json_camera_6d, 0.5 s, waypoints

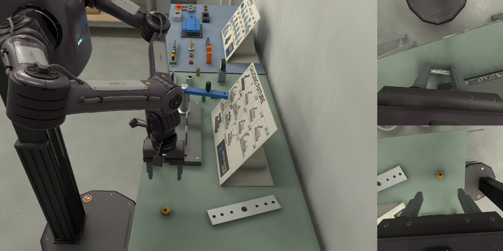R -69 143 941, -3 77 64, -100 -4 0, 72. L -117 120 1223, -3 77 64, 39 -58 71, 41. Base. Camera 1754, 3 -77 -64
{"right": {"position": [-0.069, 0.143, 0.941], "rotation": [-0.021, 0.640, -0.768, -0.999, -0.037, -0.003], "gripper": 0.072}, "left": {"position": [-0.117, 0.120, 1.223], "rotation": [-0.919, -0.270, 0.287, 0.393, -0.581, 0.713], "gripper": 0.041}, "base": [0.000, 0.000, 0.000]}

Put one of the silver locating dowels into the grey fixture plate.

{"right": {"position": [-0.068, 0.144, 0.941], "rotation": [-0.021, 0.640, -0.768, -0.999, -0.037, -0.004], "gripper": 0.072}, "left": {"position": [-0.117, 0.124, 1.226], "rotation": [-0.919, -0.270, 0.287, 0.393, -0.581, 0.713], "gripper": 0.053}, "base": [0.000, 0.000, 0.000]}
